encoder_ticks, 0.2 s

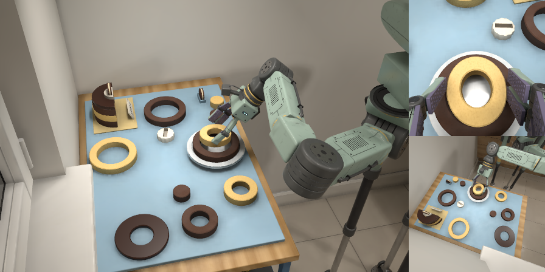R joints -36 106 77 139 -72 -87 87, 618 -219 100, 60 -15 -78, -23 -97 0, 79. Torso joints 619. Base. Camera 877 737 943, -17 -73 -66, -97 23 0
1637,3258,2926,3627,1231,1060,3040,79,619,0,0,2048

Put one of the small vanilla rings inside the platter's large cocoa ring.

1634,3257,2925,3629,1232,1063,3046,78,619,0,0,2048
